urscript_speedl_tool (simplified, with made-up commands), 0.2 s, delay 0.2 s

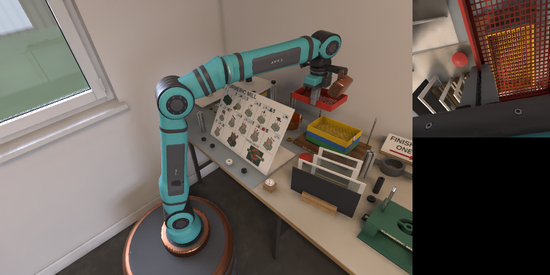R 368 507 820, -1 100 0, 81 0 58, 3. Base. Camera 754, -9 60 79, 99 15 0

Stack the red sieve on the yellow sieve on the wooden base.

speedl(in_tool([-0.100, 0.022, 0.083, 0.00, 0.00, 0.00]), a=5)
rq_move(248)
set_base([0.000, 0.000, 0.00])
